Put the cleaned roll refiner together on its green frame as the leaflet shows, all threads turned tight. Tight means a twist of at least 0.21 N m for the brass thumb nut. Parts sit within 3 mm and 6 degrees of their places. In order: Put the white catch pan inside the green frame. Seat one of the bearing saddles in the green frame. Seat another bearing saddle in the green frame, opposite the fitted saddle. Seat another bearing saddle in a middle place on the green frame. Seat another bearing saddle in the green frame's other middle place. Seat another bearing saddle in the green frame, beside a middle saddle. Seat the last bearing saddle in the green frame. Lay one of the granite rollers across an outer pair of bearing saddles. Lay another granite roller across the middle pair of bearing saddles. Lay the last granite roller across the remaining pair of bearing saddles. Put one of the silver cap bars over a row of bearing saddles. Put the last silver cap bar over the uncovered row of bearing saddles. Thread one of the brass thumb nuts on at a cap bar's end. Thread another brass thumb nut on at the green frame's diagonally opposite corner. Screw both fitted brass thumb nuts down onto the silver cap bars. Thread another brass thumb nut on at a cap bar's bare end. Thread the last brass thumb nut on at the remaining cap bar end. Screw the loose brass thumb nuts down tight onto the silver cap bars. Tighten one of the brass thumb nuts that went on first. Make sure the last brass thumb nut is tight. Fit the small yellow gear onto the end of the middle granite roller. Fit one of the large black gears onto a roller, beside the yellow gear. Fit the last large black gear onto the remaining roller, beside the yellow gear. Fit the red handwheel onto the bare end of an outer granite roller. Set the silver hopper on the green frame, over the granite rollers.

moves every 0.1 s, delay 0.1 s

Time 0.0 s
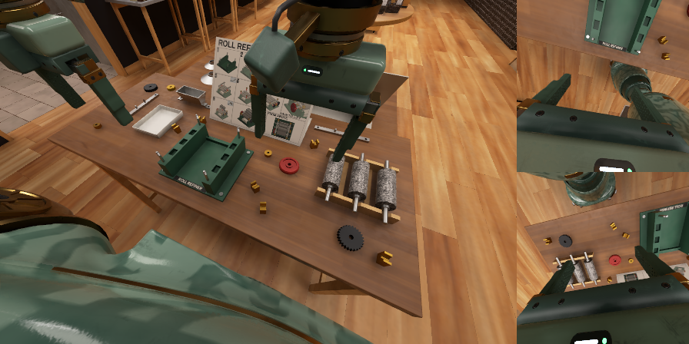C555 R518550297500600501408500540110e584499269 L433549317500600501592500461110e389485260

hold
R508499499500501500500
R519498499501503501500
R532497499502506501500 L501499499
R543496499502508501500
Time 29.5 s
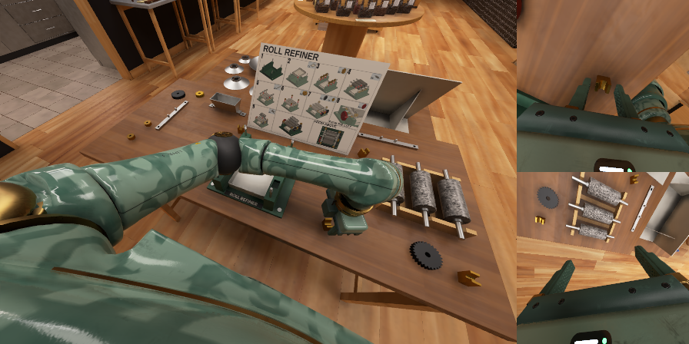C555 R634547296513594531482471594110e633518211 L551622291500600499502499400044e484574314

hold
hold
L500499500500500500460
L500499500500500500460
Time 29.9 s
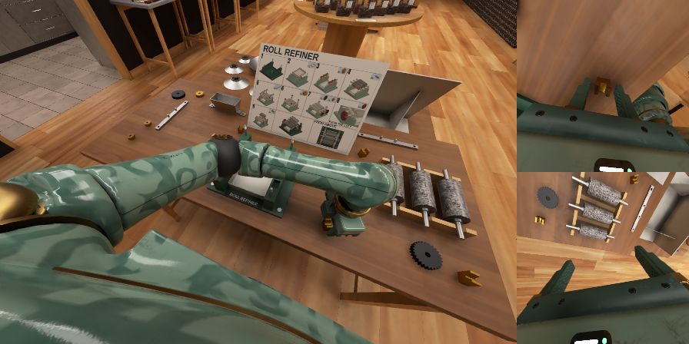C555 R634547296513594531482471594110e633518211 L551623291500600499502499400043e483575313

L500499500500500500471
hold
hold
L499493499
L499486499
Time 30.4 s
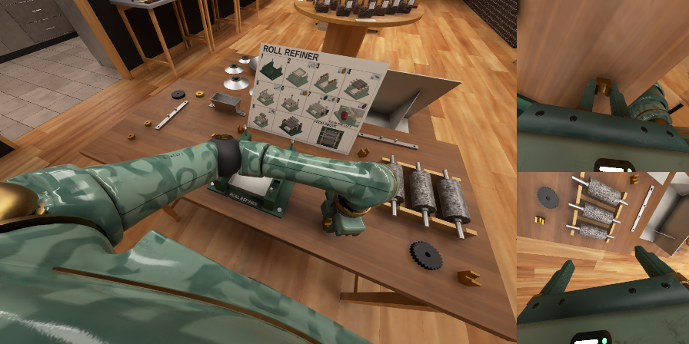C555 R634547296513594531482471594110e633518211 L551623291499600499502499400026e484575313

L499480500
L499478500
L500486499
L500495499
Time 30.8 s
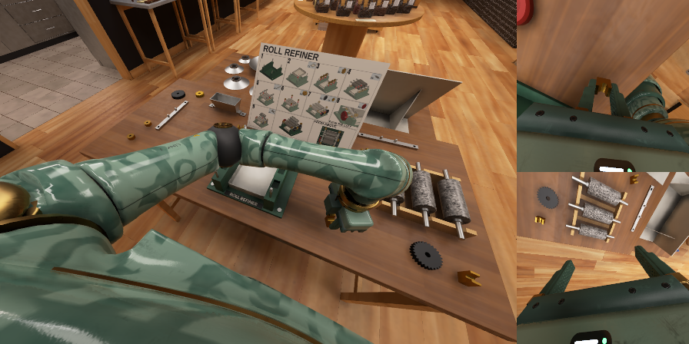C555 R634547296513594531482471594110e633518211 L551615291500600499502500400026e484570316

hold
hold
L492492508500501500500
L484483516500502500500e485492513
L476477523500504500500e477488517
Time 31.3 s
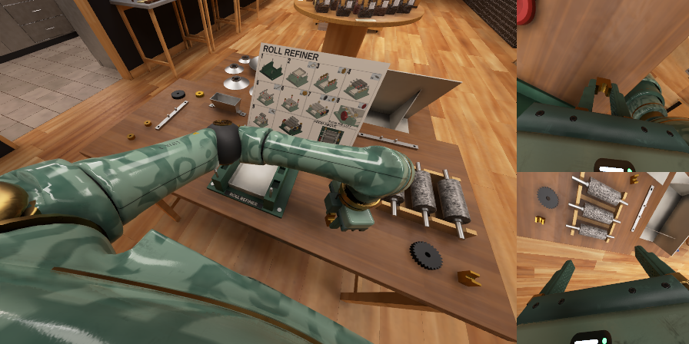C555 R634547296513594531482471594110e633518211 L550613292500600499502499400026e483568318

L470475528500506500500e471484520
L466477533500507501500e465484520
L464481536500507501500e461488517
L462487538500507501500e458494512
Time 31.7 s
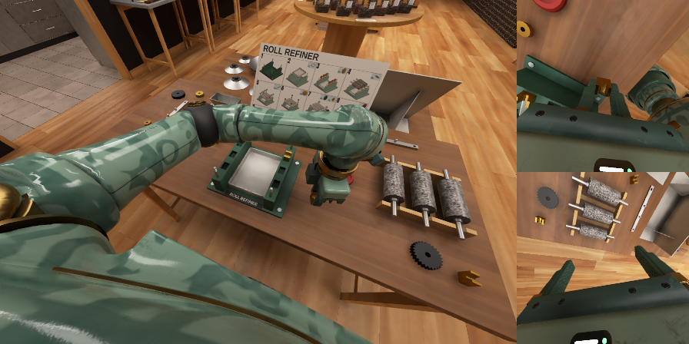C555 R634547296513594531482471594110e633518211 L538603304500600499493499400026e471562326

L461493539501508500500e457499508
L461497539501509500500e457503505
L461499539500509501500e459505502
L461499539500508501500e461504499
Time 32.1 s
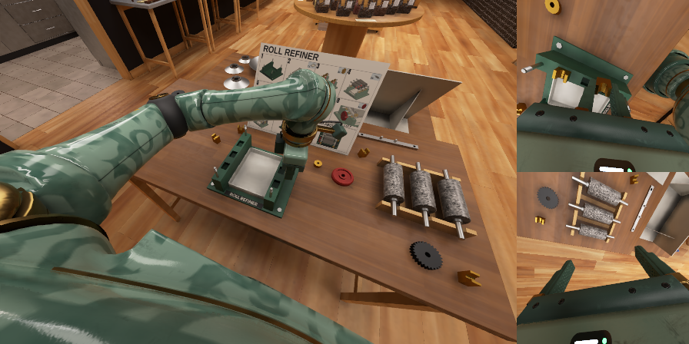C555 R634547296513594531482471594110e633518211 L521599321501600500481500402026e452562330

L461499539501508500500e463504496
L461499539501508500500e466505494
L461500538501507500500
L462500538501506500500
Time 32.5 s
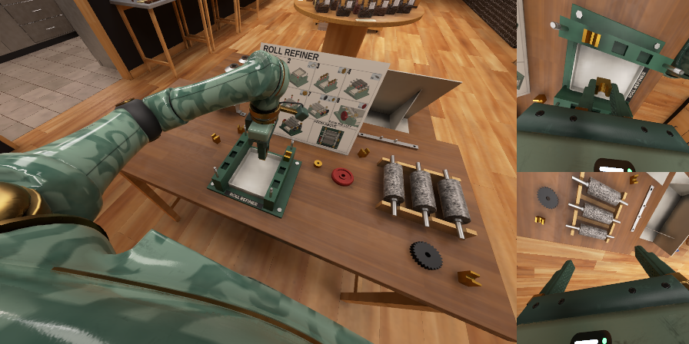C555 R634547296513594531482471594110e633518211 L504599338501600500469500405026e436564328

L465500536501505501500
L473501527500504501500
L482502517e492506496
L491503508e497507497
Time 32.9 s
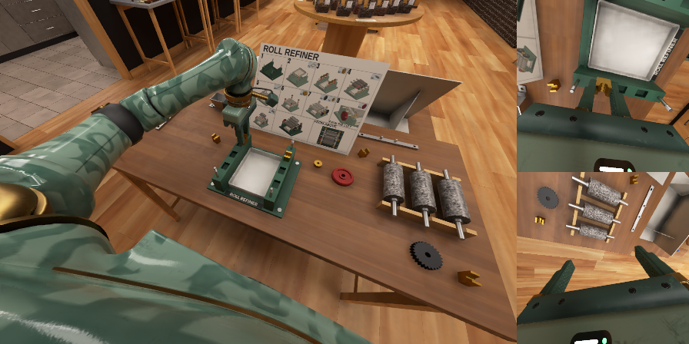C555 R634547296513594531482471594110e633518211 L488600354500600499461499408026e425566325

L498504502e500504498
hold
L500500499
hold
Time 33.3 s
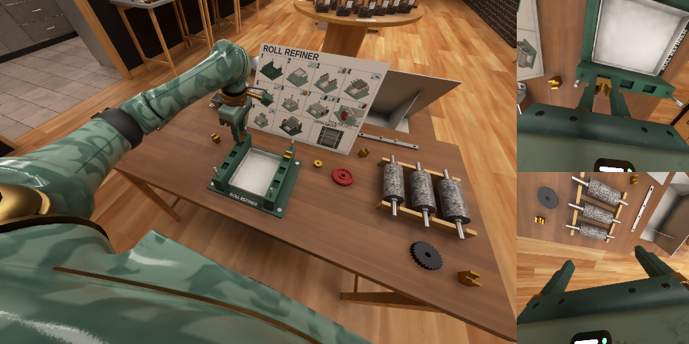C555 R634547296513594531482471594110e633518211 L487601355500600500461500408026e425567325

hold
hold
L500504499
L500508499
L500507499
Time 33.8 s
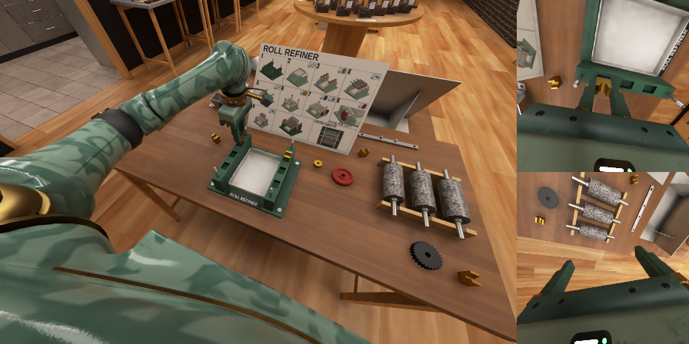C555 R634547296513594531482471594110e633518211 L487602355500600500461500408026e425567325

L500503500
L500503499
L500504499
hold
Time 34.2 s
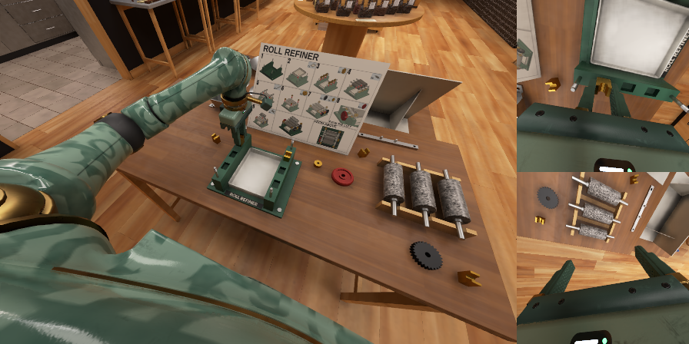C555 R634547296513594531482471594110e633518211 L487605355500600500461500408026e425569324

L500500500
hold
hold
L500503499
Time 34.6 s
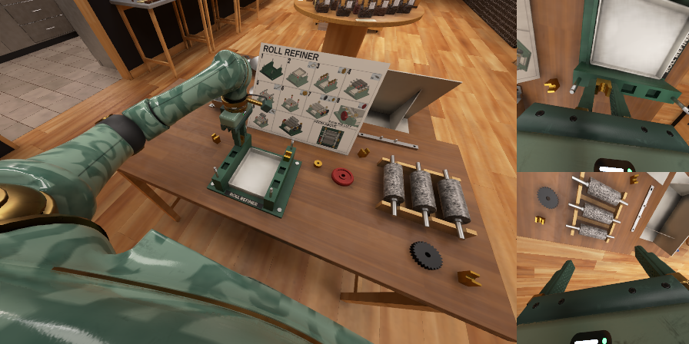C555 R634547296513594531482471594110e633518211 L487606355500600500461500408026e425570324

L500507499
L500505500
hold
hold
hold
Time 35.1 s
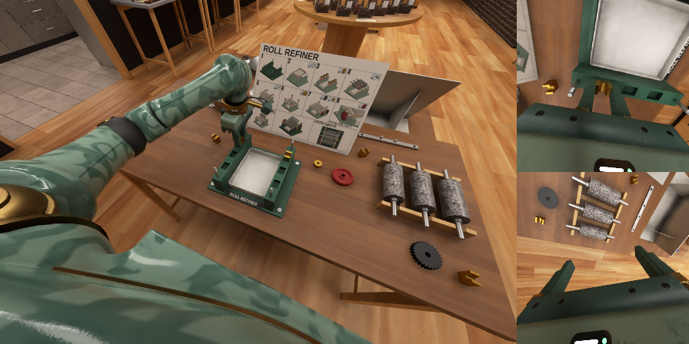C555 R634547296513594531482471594110e633518211 L487608355500600500461499408026e426571323

L500501500500500500510
L500501499500500500508
hold
L499500500
L499496500
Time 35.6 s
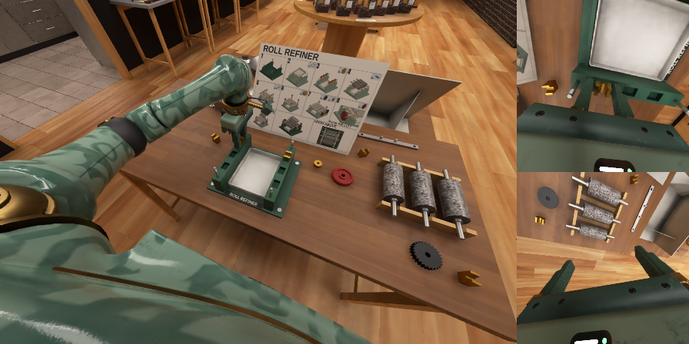C555 R634547296513594531482471594110e633518211 L487608355500600499461499408034e426571323

L499491500
L499487501500499500500
L497485502500497500500
L493486506500491500500
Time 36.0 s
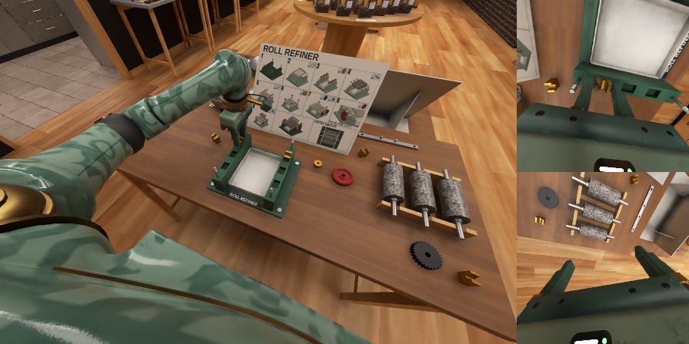C555 R634547296513594531482471594110e633518211 L487605355500600499462499408034e425569324

L488488512500484499500
L482489518500476499500
L479490521500469500500e491490501
L479493524500463500500
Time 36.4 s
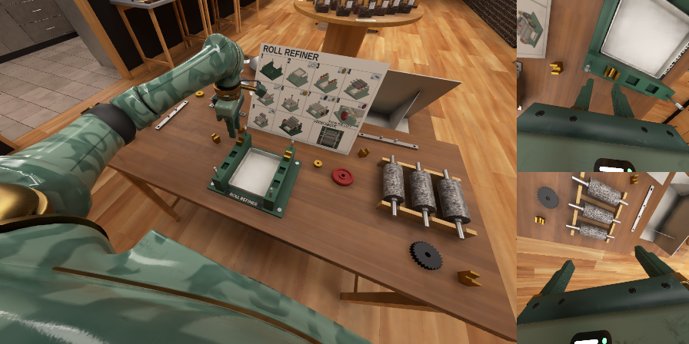C555 R634547296513594531482471594110e633518211 L482599361501600500485500401034e422563325

L480496527500458500500
L489497530500455500500
L503499531500455500500
L514503530501455500500
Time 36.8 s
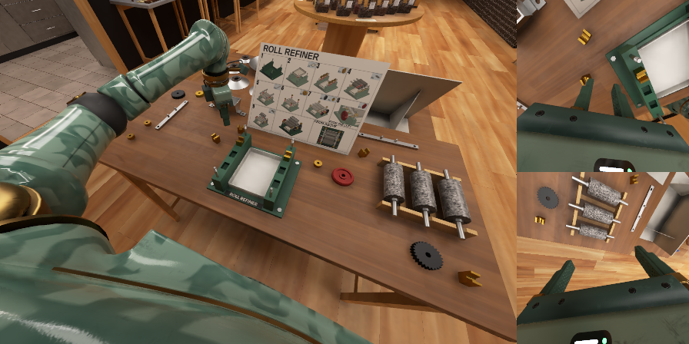C555 R634547296513594531482471594110e633518211 L474597372500600499545499411034e421558326

L519508529501456500500e534498509
L519513525501460499500e534502506
L516519519501465499500
L511521514501472500500
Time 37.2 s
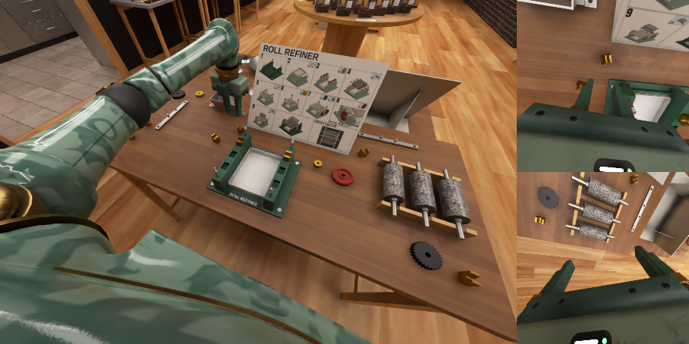C555 R634547296513594531482471594110e633518211 L481601385500600500591499457034e435556330

L508519510501481500500
L505513506501488500500
L502507503500494500500
L502503501500498500500
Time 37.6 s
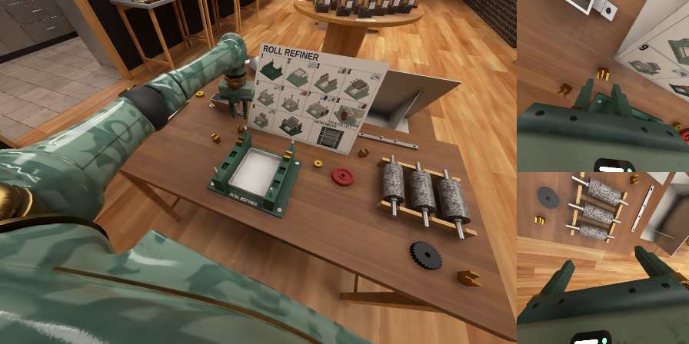C555 R634547296513594531482471594110e633518211 L484609390500600500599500489034e443558331

hold
hold
hold
hold
hold
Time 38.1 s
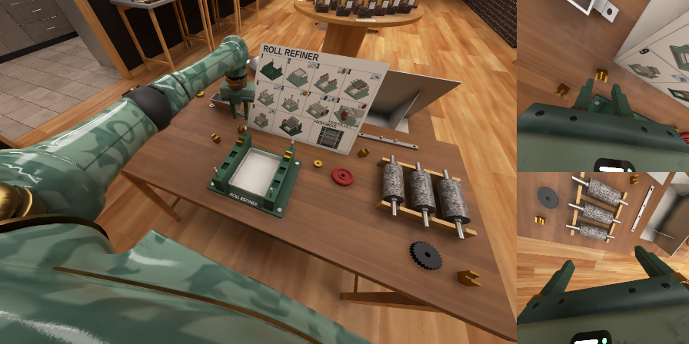C555 R634547296513594531482471594110e633518211 L485610390500600500600500491034e444558331

L498509499500499500510
L497518498500498500500
L498523499
L499524500
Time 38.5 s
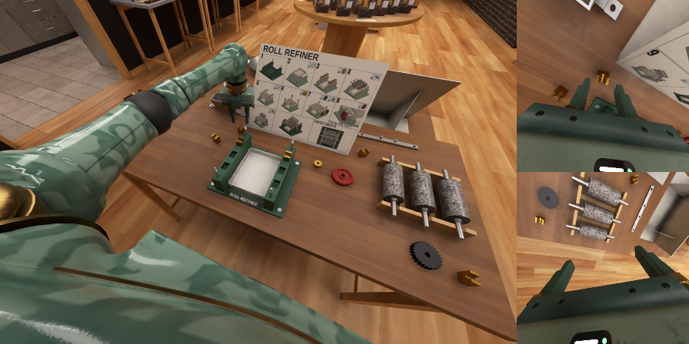C555 R634547296513594531482471594110e633518211 L484615390500600500600500492044e444560330

L500521499
L500515499
L500508500
L500502500
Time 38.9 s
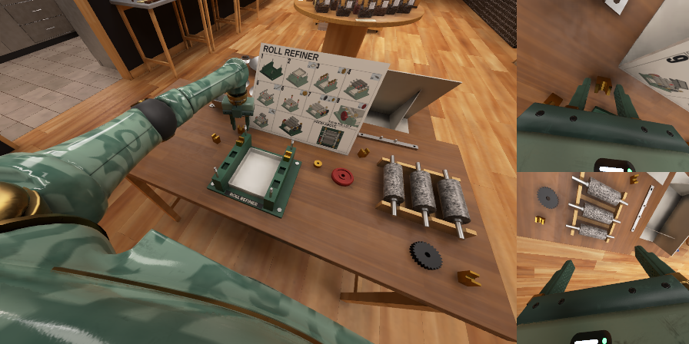C555 R634547296513594531482471594110e633518211 L484624390500600500600500493044e445564329

hold
hold
L499499500500500500460
L500499500500500500460
L500499500500500500475
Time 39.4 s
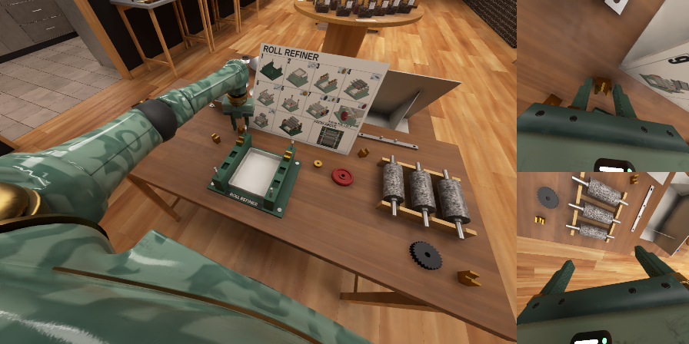C555 R634547296513594531482471594110e633518211 L484624390500600500600500492025e445564329

hold
L500495499
L500489499
L499483500
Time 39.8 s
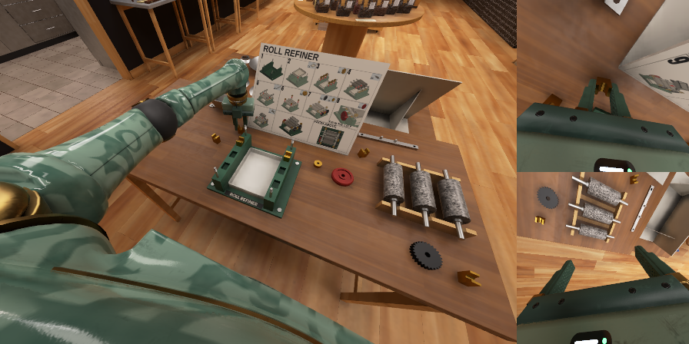C555 R634547296513594531482471594110e633518211 L484623390500600500600500492026e445564329

L499478500
L500481499
L500490499
hold
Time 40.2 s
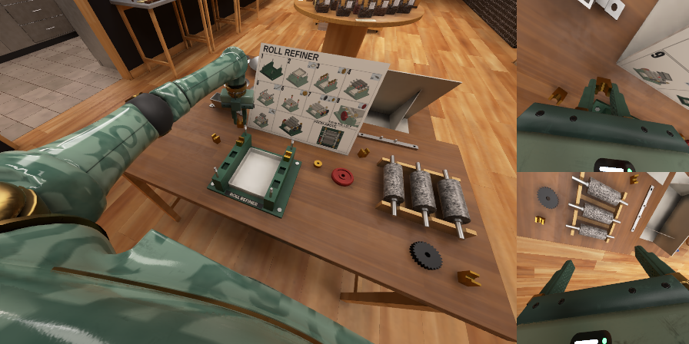C555 R634547296513594531482471594110e633518211 L484615390500600500600500492026e443561330

hold
hold
L506491494500505500500
L512481489500511500500
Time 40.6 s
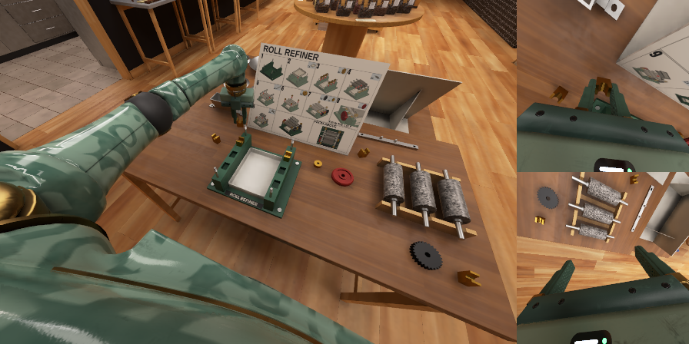C555 R634547296513594531482471594110e633518211 L484615390500600500600500492026e444561330

L518473485500517500500
L523469481500523500500
L528468477500529500500
L531471474500533500500
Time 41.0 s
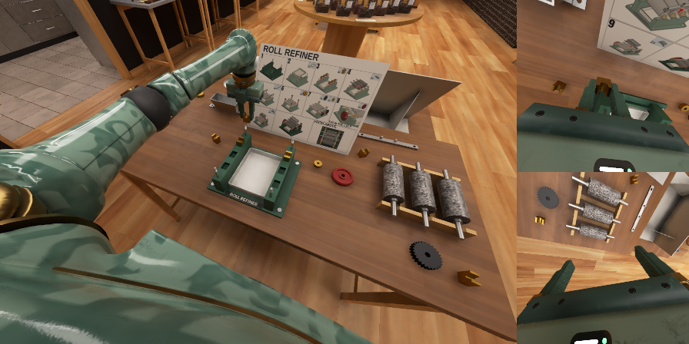C555 R634547296513594531482471594110e633518211 L493603383500600501593500463026e443558331

L535479471500536500500
L537488468500537500500
L533495463500538500500
L527498458500538500500
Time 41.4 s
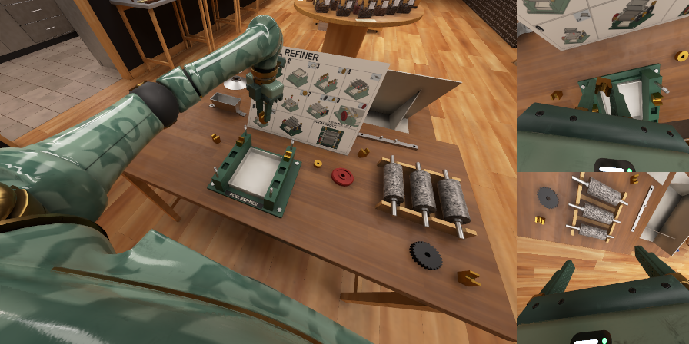C555 R634547296513594531482471594110e633518211 L508595370501600501560500420026e448556331

L519499454500538500500
L513500451500537500500
L509502450499535500500e498511497
L506504450499533501500e499513497
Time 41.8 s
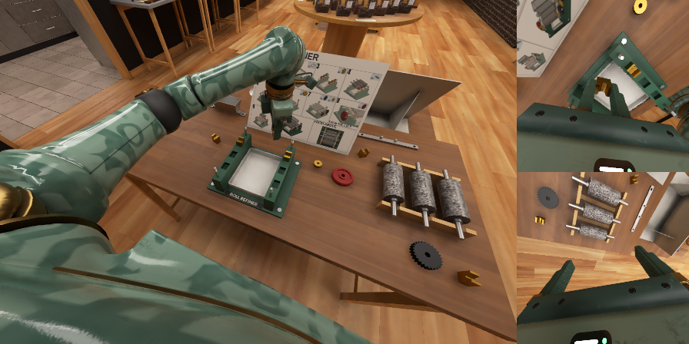C555 R634547296513594531482471594110e633518211 L516595350501600501507501400026e449559331

L505507452499529500500e501513496
L505510456499524500500e503513495
L504510468500517500500
L503510480500510500500
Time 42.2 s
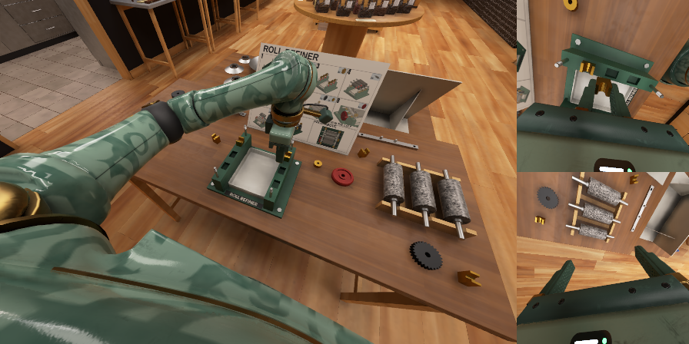C555 R634547296513594531482471594110e633518211 L519599330501600500466501406026e449565329

L502508490499504500500
L500505497
L500502499500500500500
hold
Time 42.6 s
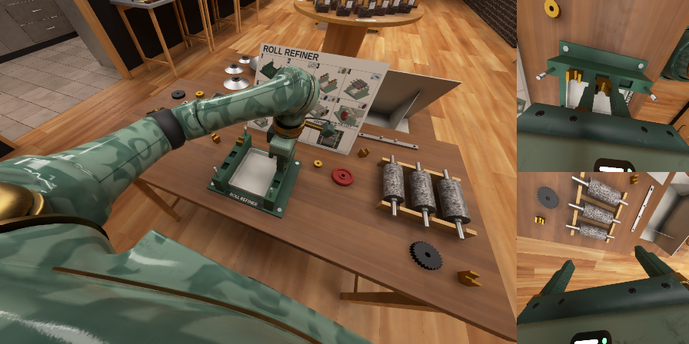C555 R634547296513594531482471594110e633518211 L520602327501600499461500408026e450568327

hold
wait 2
L500502501
L500504501500499501500
L501504501
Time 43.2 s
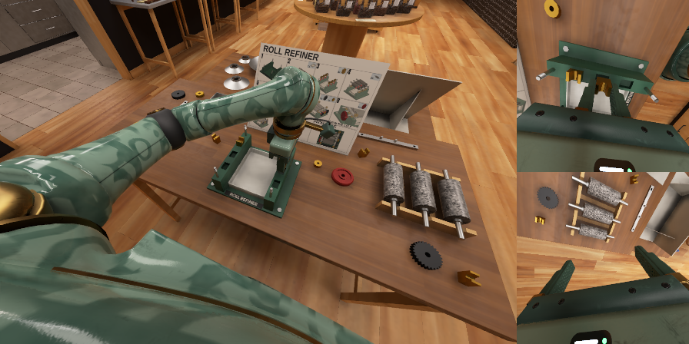C555 R634547296513594531482471594110e633518211 L520602327501600500461500408026e450569327

L501503501
L500503500
L500503499
L500503499
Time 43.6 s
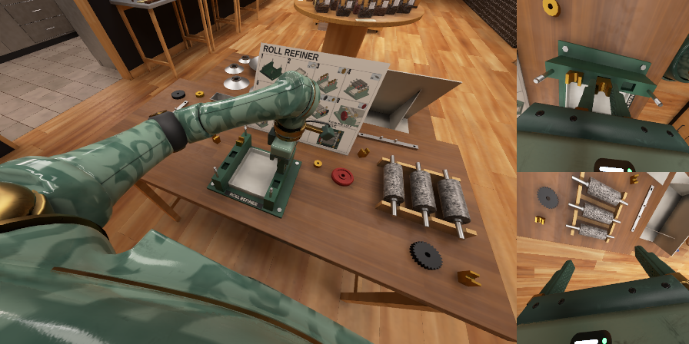C555 R634547296513594531482471594110e633518211 L520604327500600500462500408026e451570327

L499504500500499500500
hold
hold
hold
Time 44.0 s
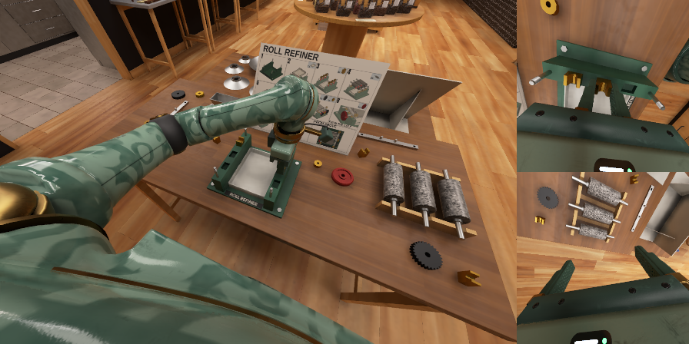C555 R634547296513594531482471594110e633518211 L520606327500600499462500407026e451571326

L500503500
L500507500
L500505499
hold
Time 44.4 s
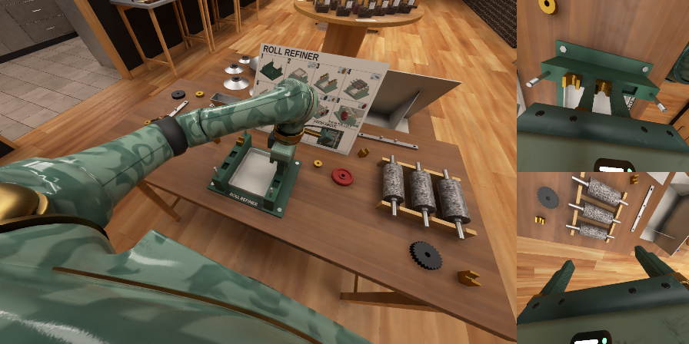C555 R634547296513594531482471594110e633518211 L520608327500600499462500407026e451573325

hold
L499501500500500500510
L499501500500500500508
hold
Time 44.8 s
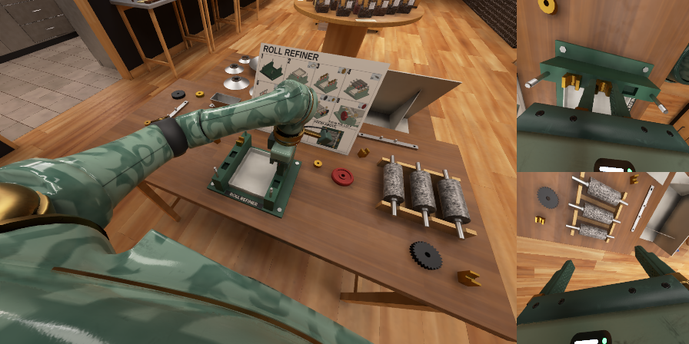C555 R634547296513594531482471594110e633518211 L520608327500600500462500407035e451573325

L500500499
L500497499
L500492499
L500488500
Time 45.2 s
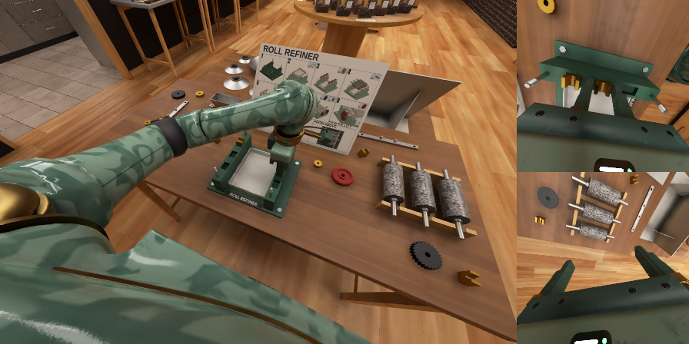C555 R634547296513594531482471594110e633518211 L520607327500600500462500407034e451572326

L500486500e502491505
L499483500e502489505
L499480500
L499484499
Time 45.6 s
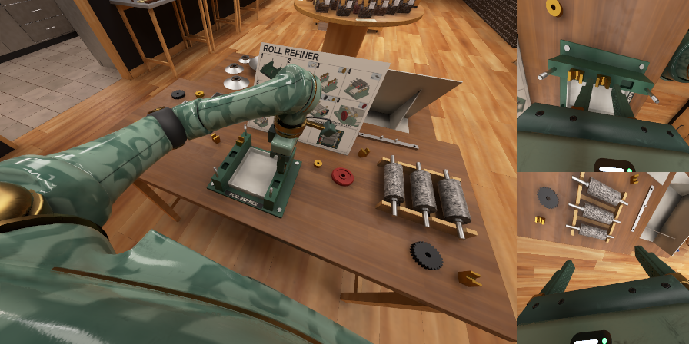C555 R634547296513594531482471594110e633518211 L520600327500600500462500407034e451568327

L500493499
L500498500
hold
hold
B500502505
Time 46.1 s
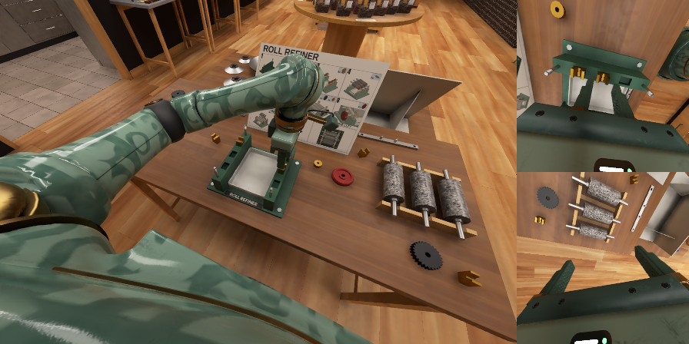C555 R634547296513594531482471594110e633518211 L520597327500600500462500407034e451564329

B500507518
B501513535
B501519550
B500523558
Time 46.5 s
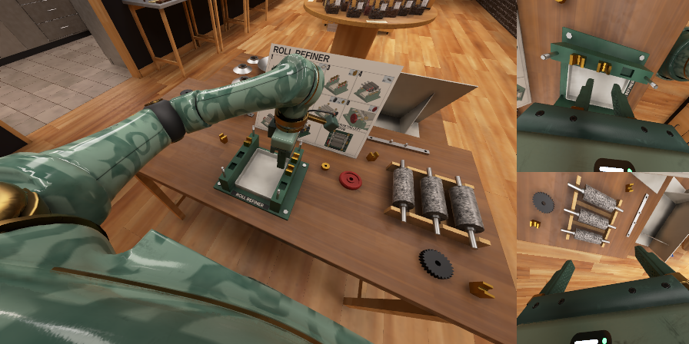C555 R634547296513594532482471594110e632518211 L520597327500600500462500407034e450564329

B500523559
B501520553
B501515541
B500509524
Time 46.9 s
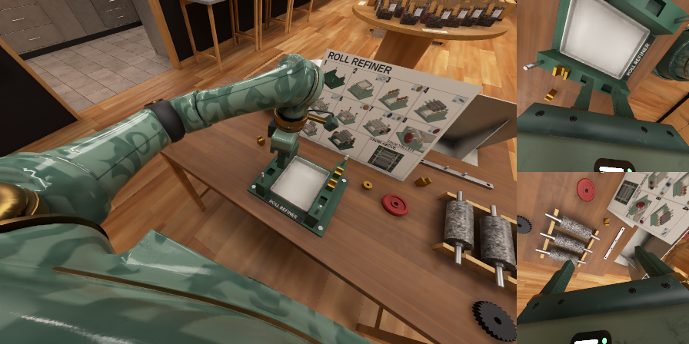C555 R634547296513594531482471594110e633518211 L520597327501600499462500407034e452564329

hold
hold
hold
hold
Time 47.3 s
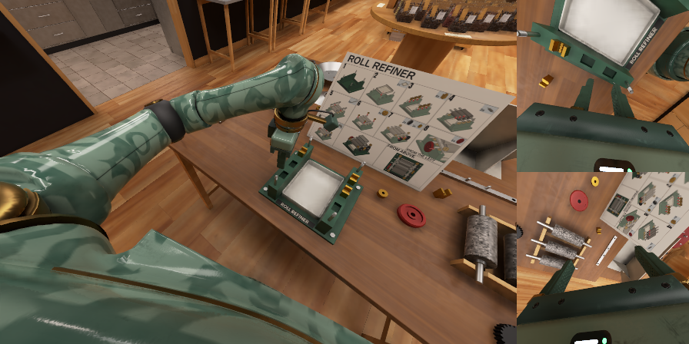C555 R634547296513594531482471594110e633518211 L520597327501600500462500407034e451564329

hold
hold
hold
hold
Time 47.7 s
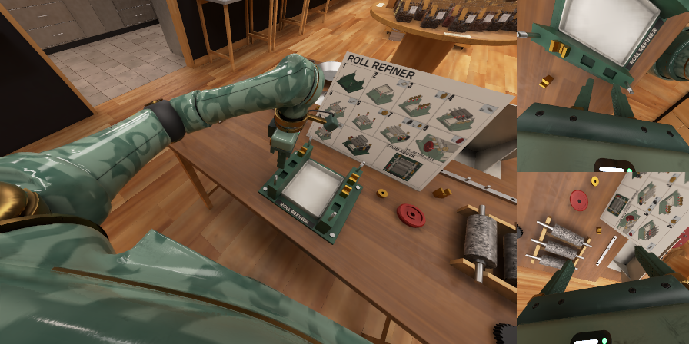C555 R634547296513594531482471594110e633518211 L520597327500600500462500407034e451564329

hold
L499499510500495500500
L499499521500490500500
L498500531500484500500
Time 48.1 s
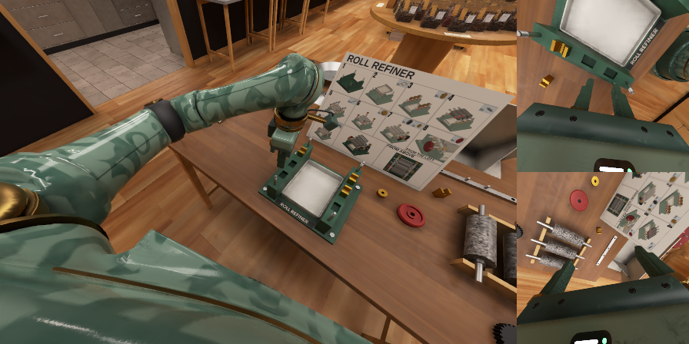C555 R634547296513594531482471594110e633518211 L520597329500600500465500406034e451564329

L498499537500478500500
L497499542501473500500e503496501
L497500544501469500500e506497501
L498504545500467499500e508497500
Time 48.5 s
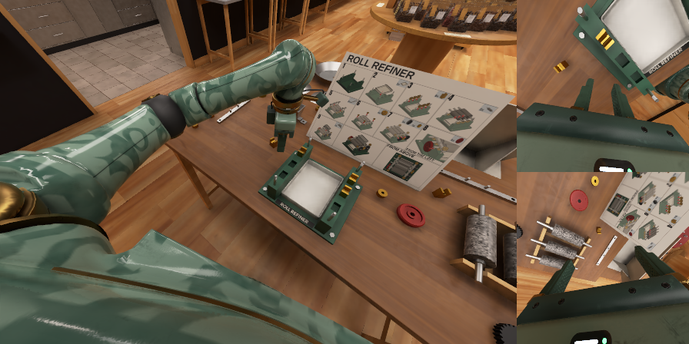C555 R634547296513594531482471594110e633518211 L519597345500600499496499400034e451562330

L498508545500467499500e511498500
L498514539501470500500e513502498
L498520532501475500500
L499520522501482500500
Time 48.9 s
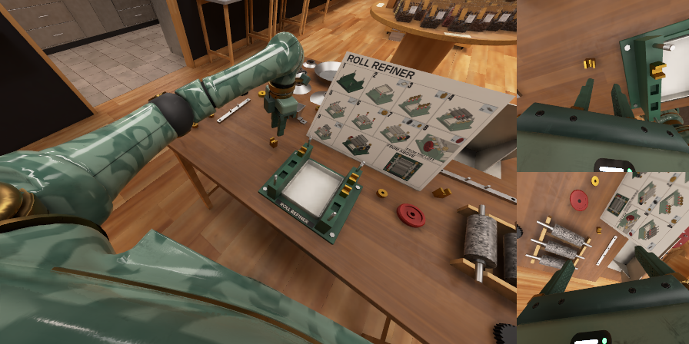C555 R634547296513594531482471594110e633518211 L518601363500600499543499410034e456561329

L499517513501489500500
L500511507501494500500
L500505503501497499500
L500502501
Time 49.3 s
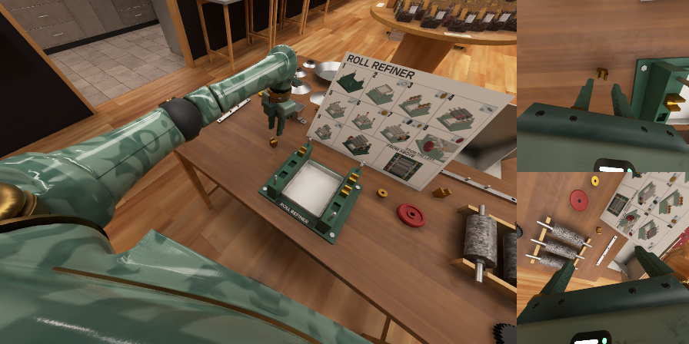C555 R634547296513594531482471594110e633518211 L517609370500600499560499420034e460563328

hold
hold
hold
hold
L499508499500499501510
